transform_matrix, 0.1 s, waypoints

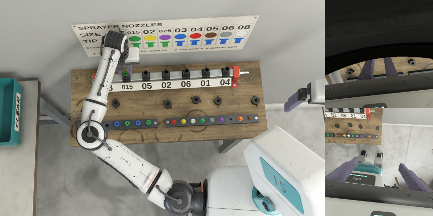R 300 -100 494, 0 0 -100, 0 -100 0, 128. L 507 462 136, 0 0 -100, 12 -99 0, 26. Base. Camera 46 279 1399, 25 2 -97, 6 -100 -1
right matrix: 1.000 0.000 -0.001 0.300 0.000 -1.000 0.001 -0.100 -0.001 -0.001 -1.000 0.494; gripper: 0.128
left matrix: 0.993 0.120 -0.002 0.507 0.120 -0.993 -0.002 0.462 -0.002 0.001 -1.000 0.136; gripper: 0.026
base: 0.000 0.000 0.000

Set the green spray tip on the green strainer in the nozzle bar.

right matrix: 1.000 0.000 0.000 0.300 0.000 -1.000 0.001 -0.100 0.000 -0.001 -1.000 0.494
left matrix: 0.994 0.107 -0.003 0.498 0.107 -0.994 0.004 0.442 -0.002 -0.004 -1.000 0.166
base: 0.000 0.000 -0.001
